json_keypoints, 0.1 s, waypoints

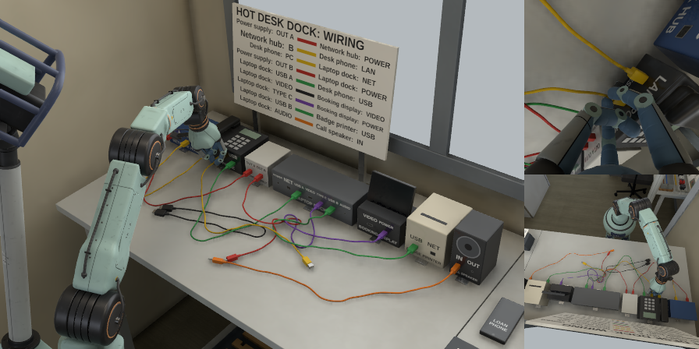R 631 255 43, 27 1 -96, 96 0 27, 15, tips 0 28 102, 7 -2 145, -10 -2 145. Base. Camera -506 -1006 1179, 59 56 -58, 65 -76 -7
{"arm": {"points": [598.3, 254.0, 158.9, 614.2, 254.7, 38.7, 647.5, 254.8, 48.1], "thumb": [0.0, 28.4, 102.3], "index": [7.2, -2.1, 145.1], "middle": [-9.8, -2.1, 144.6]}, "base": [0.0, 0.0, 0.000]}

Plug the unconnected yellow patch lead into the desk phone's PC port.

{"arm": {"points": [602.6, 253.1, 158.7, 612.5, 253.5, 36.6, 660.5, 253.5, 50.7], "thumb": [0.0, 28.8, 102.7], "index": [4.2, 19.9, 148.0], "middle": [-8.8, 20.9, 148.6]}, "base": [-0.1, 0.3, 0.000]}
